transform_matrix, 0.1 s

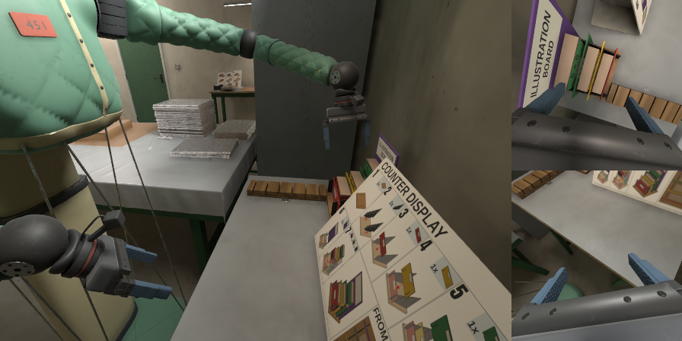R 415 -205 107, 54 45 -71, 72 -68 12, 110. L 830 287 224, 14 -20 -97, -99 -8 -12, 110. Base. Camera 696 -493 500, -20 88 -44, 98 20 -4
right matrix: 0.431 0.721 0.544 0.415 0.574 -0.683 0.451 -0.205 0.696 0.118 -0.708 0.107; gripper: 0.110
left matrix: 0.055 -0.989 0.135 0.830 -0.976 -0.081 -0.201 0.287 0.210 -0.121 -0.970 0.224; gripper: 0.110
base: 0.000 0.000 0.000

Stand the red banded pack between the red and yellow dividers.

right matrix: 0.431 0.720 0.543 0.415 0.574 -0.683 0.451 -0.205 0.696 0.118 -0.708 0.108
left matrix: 0.087 -0.989 0.117 0.838 -0.929 -0.123 -0.348 0.306 0.359 -0.078 -0.930 0.262
